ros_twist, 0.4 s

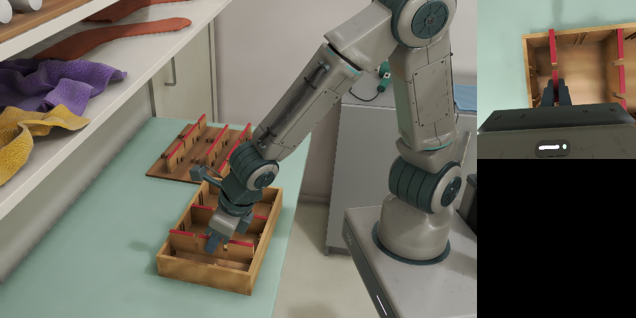R 499 18 921, 36 -16 -92, -41 -91 0, 7. Base. Camera 523 726 1561, -10 -84 -53, -99 12 -1

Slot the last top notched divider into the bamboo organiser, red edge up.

twist: {linear: {x: 0.001, y: 0.002, z: -0.068}, angular: {x: -0.01, y: 0.02, z: 0.01}}
gripper: {position: 0.000}
cmd_vel: {linear: {x: 0.000, y: 0.000}, angular: {z: 0.000}}
